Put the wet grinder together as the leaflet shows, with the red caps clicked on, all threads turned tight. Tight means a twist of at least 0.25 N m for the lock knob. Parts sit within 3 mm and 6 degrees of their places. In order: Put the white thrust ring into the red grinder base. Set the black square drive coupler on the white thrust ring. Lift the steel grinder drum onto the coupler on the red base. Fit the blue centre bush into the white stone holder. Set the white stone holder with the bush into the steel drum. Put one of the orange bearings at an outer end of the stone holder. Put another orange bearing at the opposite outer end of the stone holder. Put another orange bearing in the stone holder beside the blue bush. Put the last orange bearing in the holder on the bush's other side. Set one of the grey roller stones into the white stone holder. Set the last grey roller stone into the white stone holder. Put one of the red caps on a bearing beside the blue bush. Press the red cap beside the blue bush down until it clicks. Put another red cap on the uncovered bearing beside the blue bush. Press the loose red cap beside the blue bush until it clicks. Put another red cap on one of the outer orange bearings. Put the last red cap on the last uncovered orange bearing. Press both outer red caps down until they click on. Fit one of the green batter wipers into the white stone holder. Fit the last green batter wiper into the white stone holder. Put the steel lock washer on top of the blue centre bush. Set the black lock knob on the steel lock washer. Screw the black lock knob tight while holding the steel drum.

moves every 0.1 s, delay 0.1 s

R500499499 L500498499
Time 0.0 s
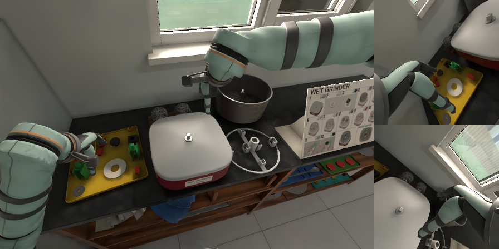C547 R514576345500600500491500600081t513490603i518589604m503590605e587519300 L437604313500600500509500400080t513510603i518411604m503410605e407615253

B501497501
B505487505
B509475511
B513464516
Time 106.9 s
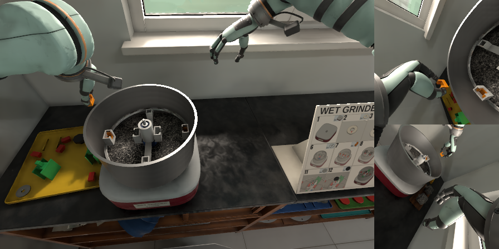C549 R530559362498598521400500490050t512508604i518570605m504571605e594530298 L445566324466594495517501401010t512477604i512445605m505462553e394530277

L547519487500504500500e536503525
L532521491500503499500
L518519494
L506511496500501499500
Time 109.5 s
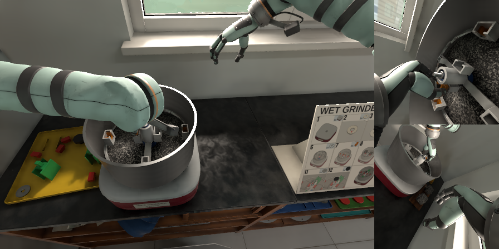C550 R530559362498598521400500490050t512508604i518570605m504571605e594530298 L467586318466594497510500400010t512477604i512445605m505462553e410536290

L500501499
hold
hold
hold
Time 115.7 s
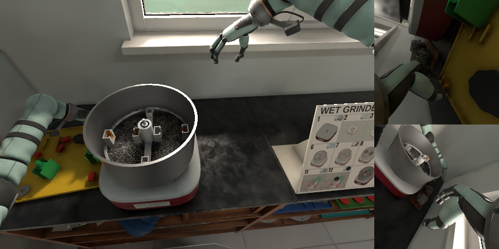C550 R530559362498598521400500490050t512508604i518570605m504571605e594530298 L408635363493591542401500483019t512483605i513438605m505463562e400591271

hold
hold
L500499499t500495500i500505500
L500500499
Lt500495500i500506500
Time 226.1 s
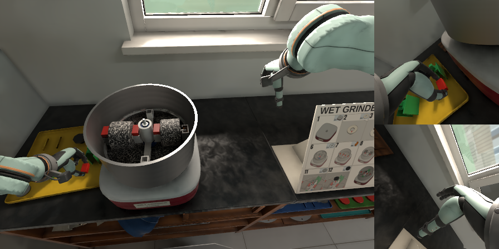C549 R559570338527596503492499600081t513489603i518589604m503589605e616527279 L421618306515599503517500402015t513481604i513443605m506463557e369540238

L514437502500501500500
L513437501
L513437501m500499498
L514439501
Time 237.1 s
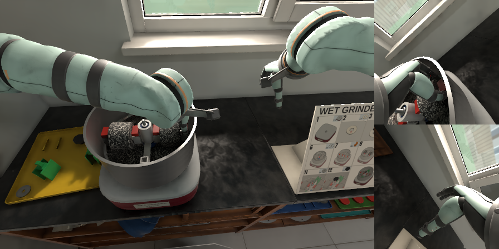C549 R559570338526596503492499600081t513489603i518589604m503589605e616527279 L500585322515599501509499400023t513486605i513438606m506463554e422527292

R497498498 L495458499500501500500
R487498497500499502500 L486466500500502500500m500500504
R475497497500498504500 L474479502500503501500i499500500
R460497496499496506500 L458489504500506501500
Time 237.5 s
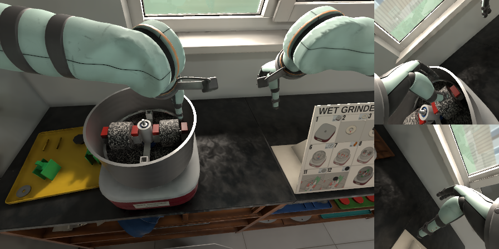C549 R555570338524597503491499600081t513489603i518589604m503589605e614527280 L495570322515599501507500400024t513486605i513436606m506464561e418518288

R448497494499495507500 L445495506500508500500
R442496493499494508500 L439498506500508500500
R441495493499494509500 L437498506500508501500m500500501
R442496493498494509500 L440498506499508501500
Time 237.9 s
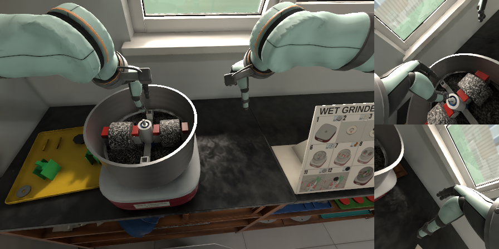C549 R533569335514599503483500599081t513489603i518589604m503589605e605526289 L472568325514599499496500400024t513486605i512436606m506464562e397523277

R442496493498494509500 L444498505499508501500
R443497493498494510500 L457497504500506501500
R443497493498494510500 L471498502500504501500
R445497494498495509500 L486499501500502501500
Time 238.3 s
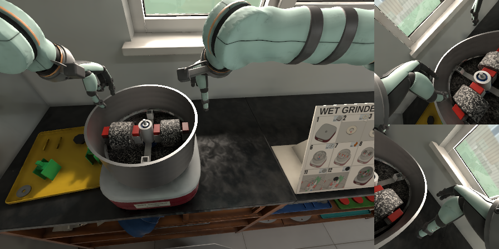C549 R507568333500600500475500597081t513489603i518589604m503589605e590526299 L450568327513599497486499401024t513486605i512436606m506464562e382528262

R449497495499495508500
R461498496499496507500 L501498499
R475498496499497505500
R489498498
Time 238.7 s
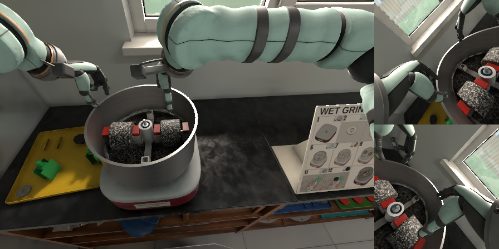C549 R486568330490599497468500595081t513489603i518589604m503589605e574527305 L448568327513599497484499401024t513486605i512436606m506464562e380529259

hold
R501499499500500501500
hold
hold
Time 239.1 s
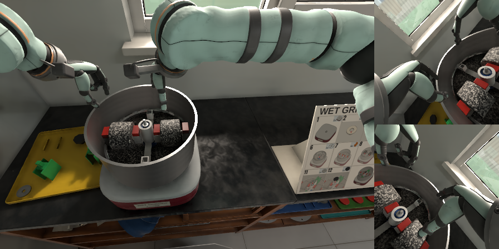C549 R484568330489599496468500595081t513489603i518589604m503589605e572528306 L448568327513599497485499401024t513486605i512436606m506464562e380529260

hold
R503498499
L502498499
R503499499
L502499499
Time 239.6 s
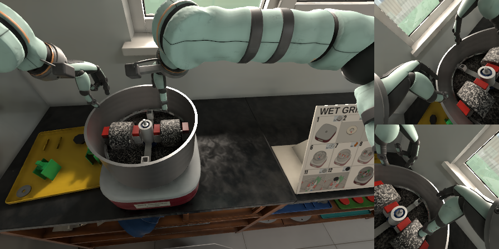C549 R485568330489599496468500595081t513489603i518589604m503589605e572528306 L448568327513599497485499401024t513486605i512436606m506464562e380529260

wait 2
L501498499
hold
B495497500
B484490500
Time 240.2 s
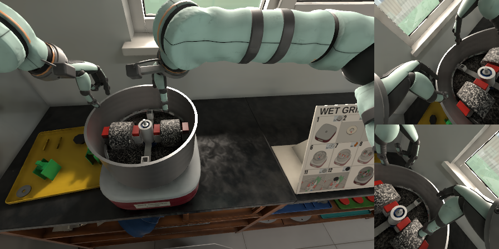C549 R485568330489599496468500595081t513489603i518589604m503589605e573528305 L448568327513599497485499401024t513486605i512436606m506464562e380529260

B475485500
B474485500
B482489500
hold
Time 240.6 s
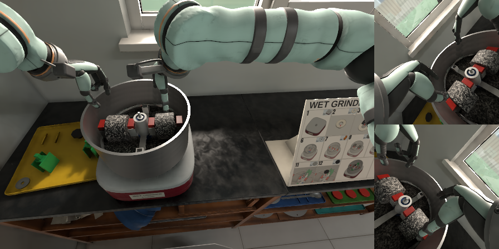C549 R485568330488599496468500595081t513489603i518589604m503589605e573528305 L449567327512599497485499401024t513486605i512436606m506464562e380529260

hold
hold
hold
R502495494
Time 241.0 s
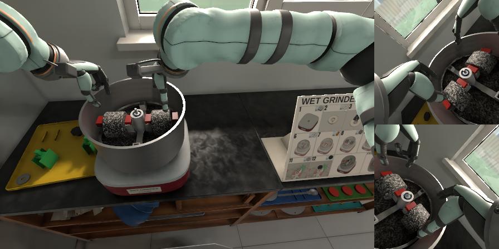C550 R485569331489599496468501595081t513489603i518589604m503589605e573529305 L448569328513599496485498401024t513486605i512436606m506464563e381529260

hold
hold
hold
hold
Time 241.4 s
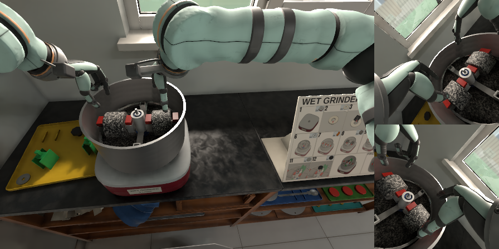C549 R485568330488599497468500595081t513489603i518589604m503589605e572528306 L448567327512599497485499401024t513486605i512436606m506464563e380529261

hold
hold
hold
hold
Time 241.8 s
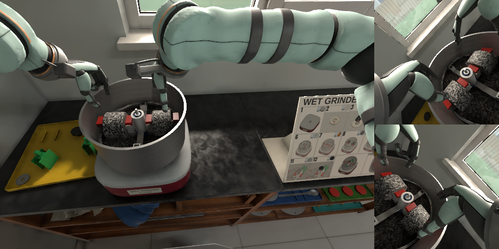C549 R485568330489599496468500595081t513489603i518589604m503589605e573528305 L448568327513599497485498401024t513486605i512436606m506464563e381529259

hold
hold
hold
hold
